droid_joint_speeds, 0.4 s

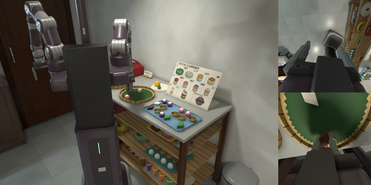R joints 15 45 52 78 -4 6 50, 372 -275 73, -2 -1 -100, -87 -49 2, 30. L joints 35 19 27 115 0 19 -19, 314 365 269, 0 0 -100, 27 -96 0, 94. Torso joints 880. Base. Camera -1199 -86 790, 89 -15 -43, -18 -98 -3

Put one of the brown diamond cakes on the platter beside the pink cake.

[-0.08, 0.36, -0.04, -0.31, -0.04, -0.02, 0.06, 0.69, 0.01, 0.00, 0.00, 0.00, 0.01, 0.00, -0.01, 0.00, 0.000, 0.000, 0.000, 0.000]
